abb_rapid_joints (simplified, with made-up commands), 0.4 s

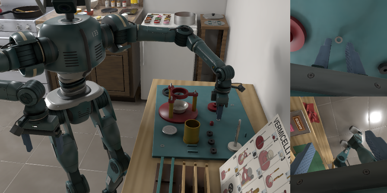R joints 107 68 -108 115 -85 86 -88, 404 -312 1014, 0 -1 -100, -72 -69 1, 96. L joints 86 55 -104 66 -85 74 -126, 529 435 895, -1 0 -100, 68 -73 0, 28. Torso joints 432. Base. Camera 1151 -480 1608, -68 53 -50, 62 78 -1
T_ROB_R: MoveAbsJ [107.4,67.9,-107.7,114.7,-85.4,86.4,-88.2], v10, fine, tool0;
T_ROB_R: g_MoveTo 95.9;
T_ROB_L: MoveAbsJ [85.9,54.5,-104.0,66.0,-84.9,73.6,-126.2], v10, fine, tool0;
T_ROB_L: g_MoveTo 27.6;
Set_torso [431.6];
Set_base [0.0,0.0,0.0];

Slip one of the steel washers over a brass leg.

T_ROB_L: MoveAbsJ [83.3,53.2,-104.0,63.7,-84.8,71.3,-127.0], v60, fine, tool0;
